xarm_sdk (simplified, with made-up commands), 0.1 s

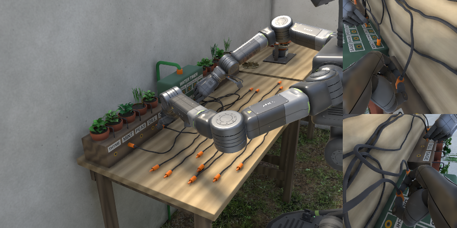R 620 -1 853, 63 -8 -77, 0 100 -10, 3, tips 18 33 107, 18 58 108, 7 45 63, -10 43 56, -22 42 51. L 621 294 856, 63 16 -76, -1 98 20, 3, tips 18 -34 106, 18 -58 108, 7 -45 63, -10 -43 57, -22 -42 51. Base. Camera -141 1270 1524, 53 -73 -44, -83 -56 -6
right.set_servo_cartesian([620.4, -1.2, 853.2, -172.9, 39.1, -175.6])
right.set_gripper_position(27)
right.move_thumb(17.5, 33.3, 106.6)
right.move_index(18.3, 57.9, 108.0)
right.move_middle(6.7, 44.7, 63.1)
right.move_ring(-9.9, 43.1, 56.2)
right.move_little(-22.1, 41.6, 51.5)
left.set_servo_cartesian([620.9, 294.4, 855.6, 164.9, 38.4, 170.9])
left.set_gripper_position(26)
left.move_thumb(17.8, -33.6, 106.3)
left.move_index(18.2, -58.2, 108.5)
left.move_middle(6.8, -44.8, 63.4)
left.move_ring(-9.8, -43.0, 56.6)
left.move_little(-21.6, -42.1, 51.2)
base.move(0.0, 0.0, 0.0)

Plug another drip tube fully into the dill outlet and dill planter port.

right.set_servo_cartesian([634.5, -0.2, 832.7, -173.1, 39.3, -175.6])
right.set_gripper_position(0)
right.move_thumb(17.9, 36.8, 105.0)
right.move_index(19.4, 52.5, 104.6)
right.move_middle(6.7, 44.7, 62.9)
right.move_ring(-10.0, 42.8, 55.8)
right.move_little(-22.1, 41.6, 50.5)
left.set_servo_cartesian([634.5, 294.0, 834.9, 164.7, 38.2, 170.6])
left.set_gripper_position(0)
left.move_thumb(17.6, -37.6, 104.4)
left.move_index(18.9, -53.0, 105.5)
left.move_middle(6.8, -44.8, 63.5)
left.move_ring(-9.9, -43.1, 56.7)
left.move_little(-21.3, -42.1, 50.4)
base.move(0.1, 0.0, 0.0)
